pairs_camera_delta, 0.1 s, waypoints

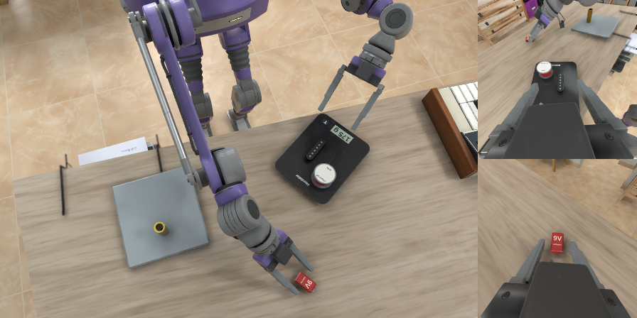R 143 274 836, 60 67 44, -60 74 -32, 52. L 243 -105 884, -45 84 32, -82 -52 22, 80. Camera 900, 1 -39 -92

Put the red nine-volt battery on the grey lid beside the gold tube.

R: position x=+6 y=+7 z=+4 rotation rx=-0.1 ry=+0.1 rz=+0.0 | L: position x=-1 y=+0 z=+0 rotation rx=+0.4 ry=+0.1 rz=+0.6
